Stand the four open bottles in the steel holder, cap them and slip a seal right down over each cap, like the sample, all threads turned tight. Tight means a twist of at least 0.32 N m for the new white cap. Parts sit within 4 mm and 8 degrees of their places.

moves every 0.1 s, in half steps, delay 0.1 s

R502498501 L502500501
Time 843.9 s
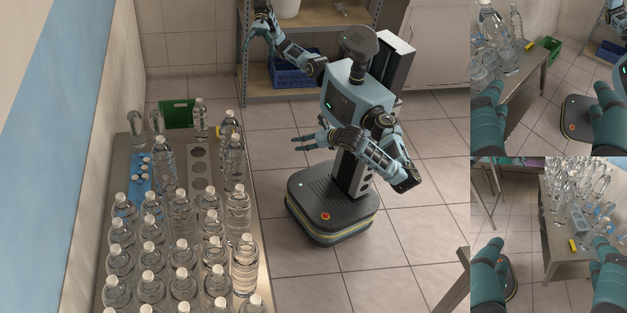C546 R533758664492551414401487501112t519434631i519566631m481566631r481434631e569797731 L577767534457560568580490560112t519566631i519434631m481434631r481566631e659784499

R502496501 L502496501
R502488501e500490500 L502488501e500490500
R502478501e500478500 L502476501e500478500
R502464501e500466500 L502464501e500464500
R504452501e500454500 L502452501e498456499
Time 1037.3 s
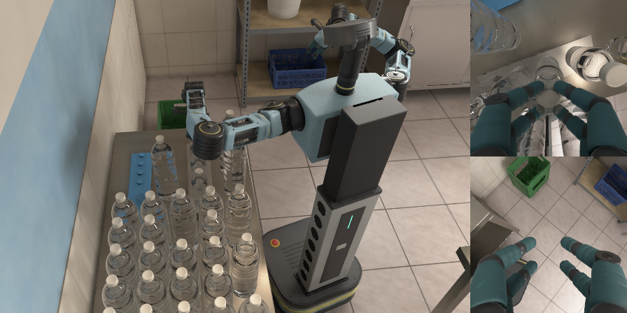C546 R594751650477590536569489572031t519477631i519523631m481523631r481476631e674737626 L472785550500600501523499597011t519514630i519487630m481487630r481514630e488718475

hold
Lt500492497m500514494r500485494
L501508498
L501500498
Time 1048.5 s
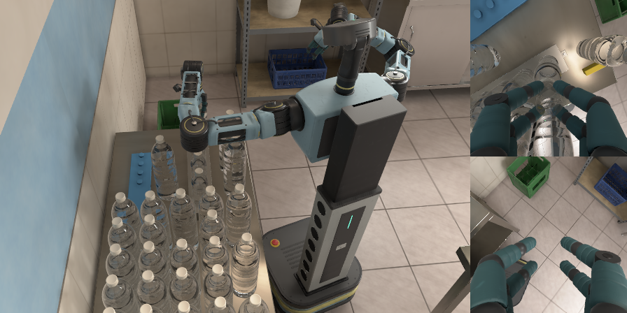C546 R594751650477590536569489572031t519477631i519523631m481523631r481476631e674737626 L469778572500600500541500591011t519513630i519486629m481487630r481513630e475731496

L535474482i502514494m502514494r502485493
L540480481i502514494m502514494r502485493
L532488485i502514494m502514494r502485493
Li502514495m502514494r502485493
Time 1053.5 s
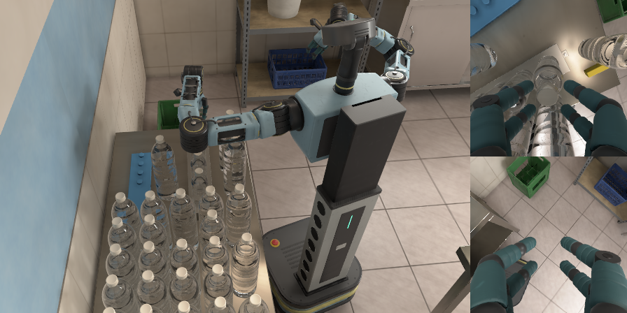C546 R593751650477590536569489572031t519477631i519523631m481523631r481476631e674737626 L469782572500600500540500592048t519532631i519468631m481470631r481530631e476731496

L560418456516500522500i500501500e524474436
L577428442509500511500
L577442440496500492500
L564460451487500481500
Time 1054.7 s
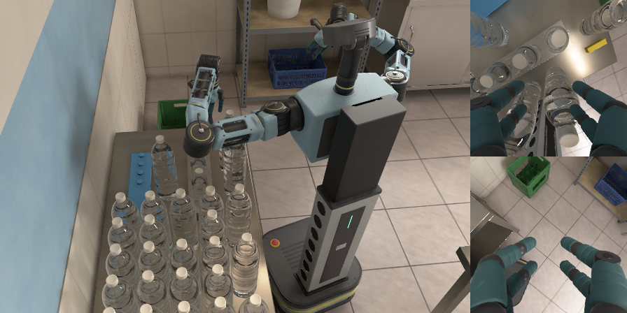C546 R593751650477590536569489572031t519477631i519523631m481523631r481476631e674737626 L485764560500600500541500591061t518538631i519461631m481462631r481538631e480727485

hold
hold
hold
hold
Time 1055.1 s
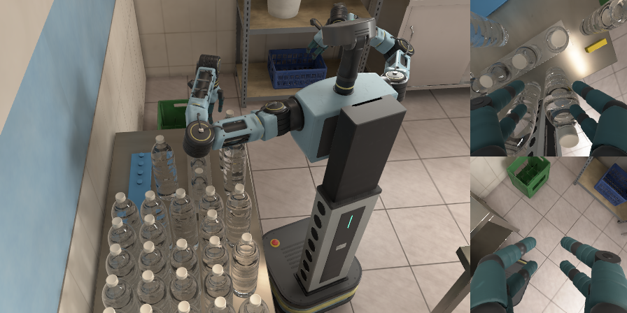C546 R593751650477590536569489572031t519477631i519523631m481523631r481476631e674737626 L485764560500600500541500591061t518538631i519461631m481462631r481538631e480727485

hold
hold
hold
hold
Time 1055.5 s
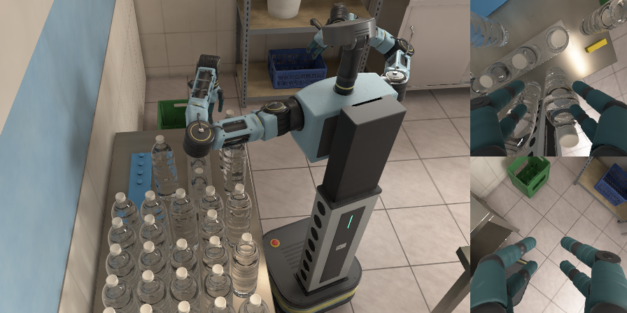C546 R593751650477590536569489572031t519477631i519523631m481523631r481476631e674737626 L485764560500600500541500591061t518538631i519461631m481462631r481538631e480727485

done
